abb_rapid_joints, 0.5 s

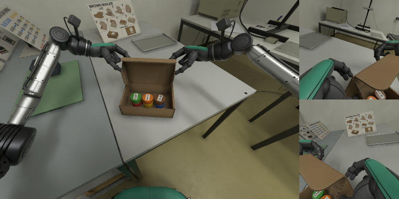R joints 72 52 -50 95 101 -52 25, 603 -102 906, -20 71 -67, 95 30 3, 43, tips 13 17 124, 24 75 126, 7 76 125, -10 40 66, -21 39 59. L joints 63 30 -23 81 88 -77 12, 619 107 906, -31 -68 -67, -90 44 -4, 43, tips 13 -18 124, 24 -76 125, 7 -76 126, -10 -40 66, -22 -39 59. Torso joints 141. Base. Head 0 34. Camera 202 0 1172, 65 0 -76, 0 -100 0
T_ROB_R: MoveAbsJ [72.4,51.7,-50.0,94.9,100.5,-52.1,25.4], vmax, fine, tool0;
T_ROB_R: g_MoveTo 43.2;
T_ROB_R: Set_thumb [13.3,17.2,124.0];
T_ROB_R: Set_index [23.5,75.2,125.5];
T_ROB_R: Set_middle [6.5,75.6,125.4];
T_ROB_R: Set_ring [-9.8,40.2,65.7];
T_ROB_R: Set_little [-21.1,38.6,59.5];
T_ROB_L: MoveAbsJ [63.0,30.5,-22.7,81.1,87.6,-77.2,12.3], vmax, fine, tool0;
T_ROB_L: g_MoveTo 43.3;
T_ROB_L: Set_thumb [13.1,-17.6,124.3];
T_ROB_L: Set_index [23.7,-75.7,125.3];
T_ROB_L: Set_middle [6.6,-76.1,125.6];
T_ROB_L: Set_ring [-9.8,-40.2,66.3];
T_ROB_L: Set_little [-21.6,-38.7,59.3];
Set_torso [140.9];
Set_base [0.0,0.0,0.0];
Set_head [-0.1,34.4];

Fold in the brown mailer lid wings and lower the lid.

T_ROB_R: MoveAbsJ [53.3,61.1,-44.4,111.6,102.1,-29.6,8.4], vmax, fine, tool0;
T_ROB_R: g_MoveTo 42.3;
T_ROB_R: Set_thumb [16.5,18.2,125.0];
T_ROB_R: Set_middle [6.5,74.9,125.4];
T_ROB_R: Set_ring [-9.9,39.6,65.1];
T_ROB_R: Set_little [-20.7,38.6,59.4];
T_ROB_L: MoveAbsJ [40.6,33.3,-12.8,99.3,92.0,-64.0,-3.9], vmax, fine, tool0;
T_ROB_L: g_MoveTo 42.9;
T_ROB_L: Set_thumb [15.6,-17.7,124.4];
T_ROB_L: Set_index [23.7,-75.6,125.2];
T_ROB_L: Set_middle [5.8,-75.4,124.8];
T_ROB_L: Set_ring [-9.9,-40.1,65.8];
T_ROB_L: Set_little [-21.2,-39.0,58.6];
Set_base [-0.1,0.0,0.0];
